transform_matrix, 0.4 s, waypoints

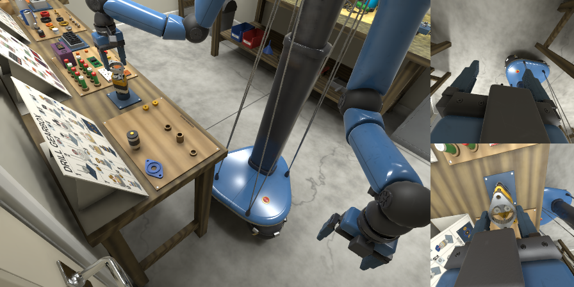R 382 -551 967, 0 0 -100, -98 19 0, 57. L 477 403 924, 0 0 -100, 0 -100 0, 94. Base. Camera 832 242 1484, -56 -36 -75, -61 79 7
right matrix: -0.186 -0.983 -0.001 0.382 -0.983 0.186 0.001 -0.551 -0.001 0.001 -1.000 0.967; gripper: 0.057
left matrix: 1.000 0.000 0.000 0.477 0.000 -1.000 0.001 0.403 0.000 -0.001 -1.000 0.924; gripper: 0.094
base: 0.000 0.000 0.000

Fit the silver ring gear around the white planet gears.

right matrix: -0.186 -0.983 0.000 0.383 -0.983 0.186 -0.001 -0.550 0.001 0.000 -1.000 0.963; gripper: 0.045
left matrix: 1.000 0.000 0.000 0.476 0.000 -1.000 0.000 0.404 0.000 0.000 -1.000 0.924
